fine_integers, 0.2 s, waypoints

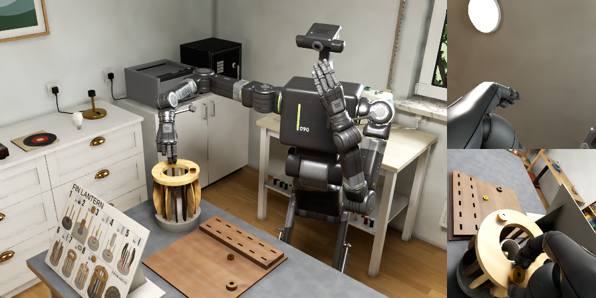R 308 -497 1081, 0 0 -100, 88 47 0, 32, tips 15 23 124, 23 70 125, 6 70 125, -10 40 66, -21 39 60. L 219 38 1453, -58 -62 53, -64 -4 -76, 96, tips 15 12 123, 21 -106 124, 4 -106 125, -13 -107 122, -28 -104 102. Base. Camera 1668 295 1885, -83 -35 -44, -39 92 0
30829,-49671,108057,-16146,-26898,37,3204,1483,2310,12445,2343,7006,12527,605,7021,12530,-964,4026,6577,-2105,3950,5950,21919,3765,145346,-1759,-11660,17362,9600,1506,1197,12309,2108,-10566,12423,398,-10620,12530,-1253,-10690,12154,-2813,-10438,10222,0,0,0

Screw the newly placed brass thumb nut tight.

30834,-49605,108159,-9293,-29975,30,3233,1447,2367,12445,2342,7011,12525,607,7015,12534,-947,4013,6515,-2170,3955,5914,21948,3785,145347,-1754,-11649,17360,9600,1502,1195,12310,2112,-10563,12425,397,-10616,12531,-1257,-10692,12153,-2817,-10435,10224,-11,10,-3
